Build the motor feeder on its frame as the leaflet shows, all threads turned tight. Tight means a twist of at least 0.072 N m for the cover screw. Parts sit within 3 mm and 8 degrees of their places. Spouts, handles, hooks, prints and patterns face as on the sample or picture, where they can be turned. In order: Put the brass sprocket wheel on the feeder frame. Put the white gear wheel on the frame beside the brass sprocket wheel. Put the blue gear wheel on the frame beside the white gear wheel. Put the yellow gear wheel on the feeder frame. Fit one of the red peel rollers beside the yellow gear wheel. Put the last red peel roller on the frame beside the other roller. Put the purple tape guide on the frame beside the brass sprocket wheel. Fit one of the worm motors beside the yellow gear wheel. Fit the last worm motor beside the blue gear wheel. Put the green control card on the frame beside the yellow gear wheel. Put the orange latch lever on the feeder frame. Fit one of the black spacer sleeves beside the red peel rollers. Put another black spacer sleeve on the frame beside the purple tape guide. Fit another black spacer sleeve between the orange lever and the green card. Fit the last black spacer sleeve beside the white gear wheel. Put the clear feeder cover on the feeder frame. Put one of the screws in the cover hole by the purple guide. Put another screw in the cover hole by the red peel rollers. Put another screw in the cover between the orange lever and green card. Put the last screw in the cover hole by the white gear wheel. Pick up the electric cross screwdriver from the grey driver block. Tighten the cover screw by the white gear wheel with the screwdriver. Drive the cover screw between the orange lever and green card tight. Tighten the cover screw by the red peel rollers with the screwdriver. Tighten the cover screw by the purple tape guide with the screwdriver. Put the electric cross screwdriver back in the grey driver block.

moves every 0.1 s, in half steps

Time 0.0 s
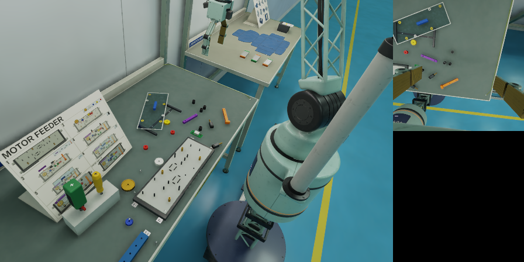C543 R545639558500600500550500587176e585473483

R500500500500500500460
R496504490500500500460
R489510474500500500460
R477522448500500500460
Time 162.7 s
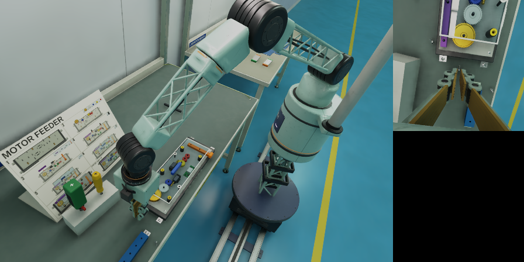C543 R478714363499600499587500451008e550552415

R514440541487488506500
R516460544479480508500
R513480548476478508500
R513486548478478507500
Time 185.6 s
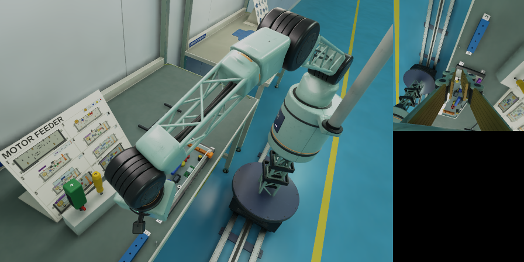C543 R495680344509595529403501524015e565554396

R500586500475464506500
R499586498477464505500
R497588499476464503500
R499586498475464501500
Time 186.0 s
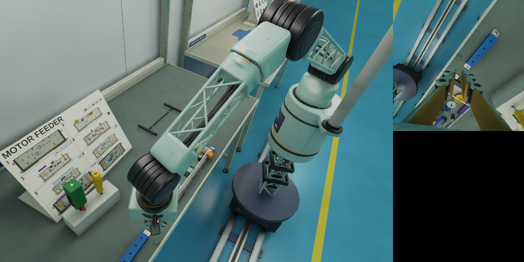C543 R495698343501599516400501499015e565549398

R500586500476464499500
R498582501479468497500
R498562501483476499500
R500540500487484498500
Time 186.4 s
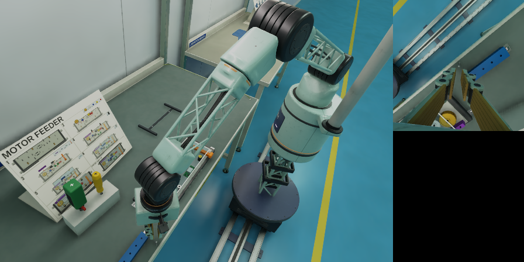C543 R495714343500600503403501476015e561552401

R500516500493492500500
R498508501
hold
hold
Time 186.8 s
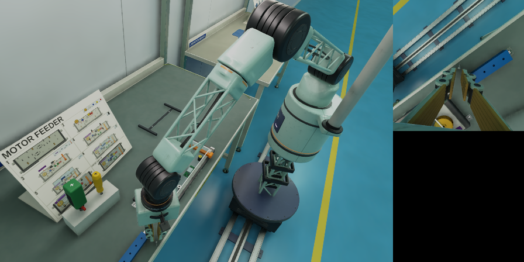C543 R495716343500600500404500473015e560553401

R500500500
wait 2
R502504499500504500500
R503508498500508500500
R503514498500508500500
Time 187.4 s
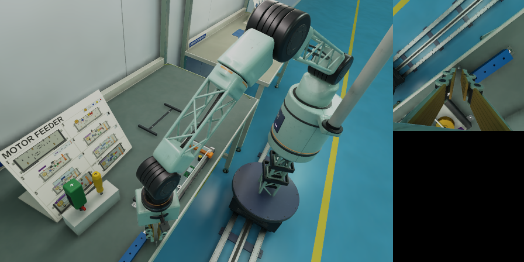C543 R495717343500600500403500475015e560553401

R501516497
R499516498500502500500
R500516500
R501512502
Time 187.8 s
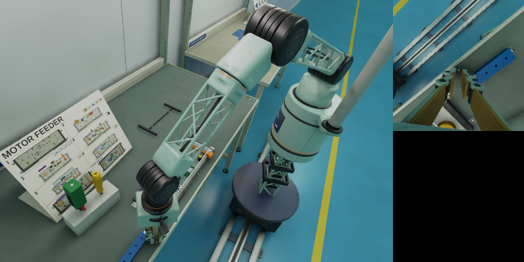C543 R495720343500600500403500478015e560555400

hold
R500502500
R500500500500500500492
hold
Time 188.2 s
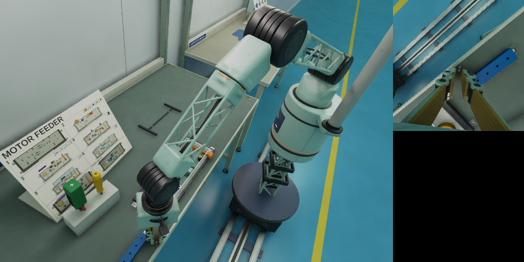C543 R496721343500600500403500478015e560556400

hold
hold
hold
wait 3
R501482502
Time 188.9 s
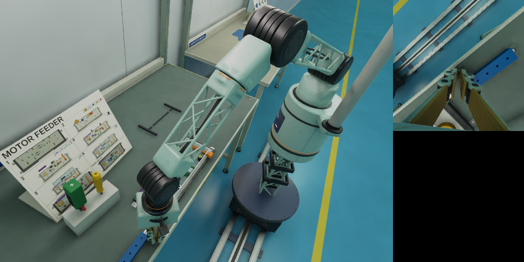C543 R496721343500600500403500478008e560556400

R503462505
R508436521503500501500
R517430539511498503500
R527440559524494504500
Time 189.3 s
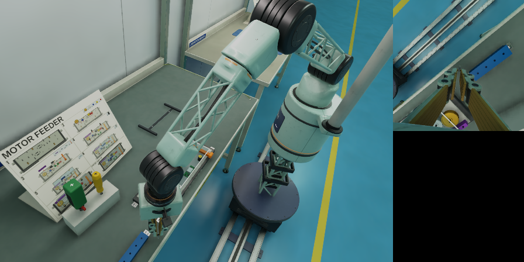C543 R497711347499600502403500477008e563546403

R536460569535492507500
R540484583541492510500
R544490593542492511500
R545496599542490511500
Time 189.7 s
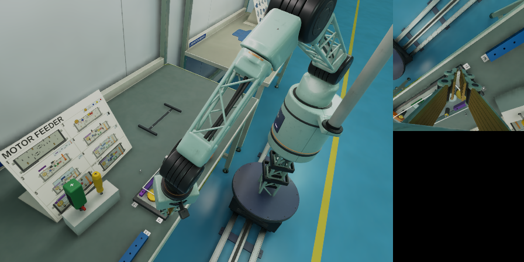C543 R505705363492597524404499472008e570539400

R546498596543490513500
R546496596543492513500
R546496596543492513500
R545498599544492515500
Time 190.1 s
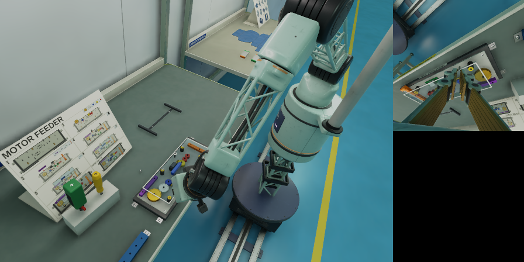C543 R514704383482586547406499465008e577537395

R549498597544492515500
R547498595543492516500
R546496596543492516500
R546496596541492517500
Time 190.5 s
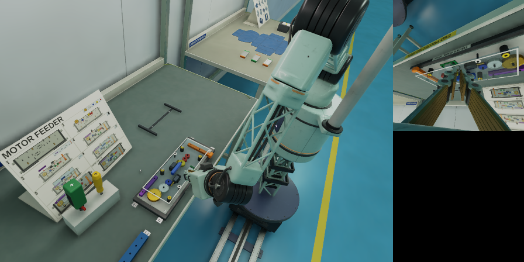C543 R524704403470568566409499459008e583540388

R546498596541492517500
R548498600539492518500
R547502598537492517500
R542506587537494517500
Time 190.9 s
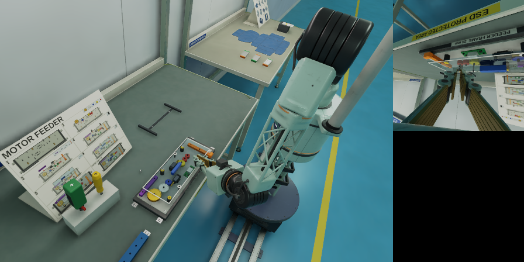C543 R533703420459549577411499454008e586549380

R532512567534494517500
R519516538527496514500
R511512517520498509500
R503512505512500504500
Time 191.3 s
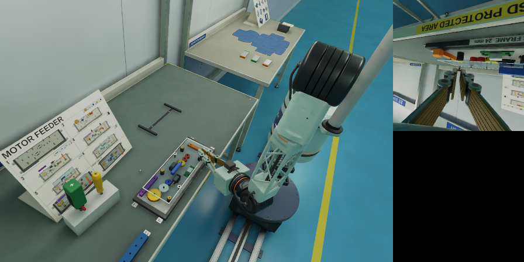C543 R538706432451528583414500449008e587564373

R501512502
hold
hold
hold
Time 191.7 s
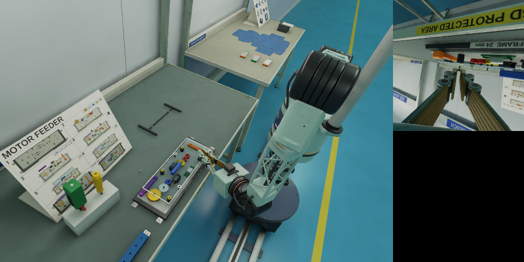C543 R539707432451525584414501450008e586568372

R498502501502500496500
R497504499504500491500
R497504499507500489500
R497502499505500490500
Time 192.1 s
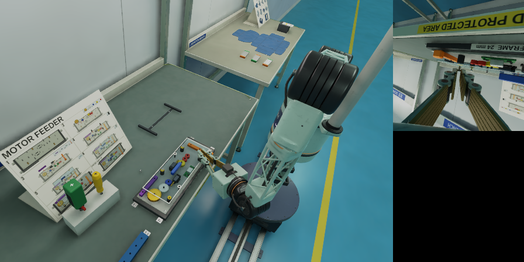C543 R538708432453525585414508450008e585568372

R500504500
R500504500
R500506500
hold
